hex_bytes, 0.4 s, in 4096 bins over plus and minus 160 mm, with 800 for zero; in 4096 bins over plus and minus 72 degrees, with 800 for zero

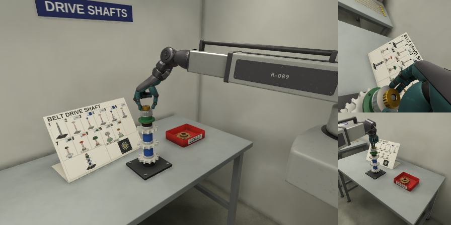R -100 259 830, 2 100 4, -100 2 6, 40, tips 15 20 122, 24 75 123, 6 75 123, -8 31 78, -18 32 70. Base. Camera 560, 0 33 94, 100 1 0

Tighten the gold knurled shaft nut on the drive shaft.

7EC7FE7FC7EF82060D920800800800800800800800800800800800800800800800800800800
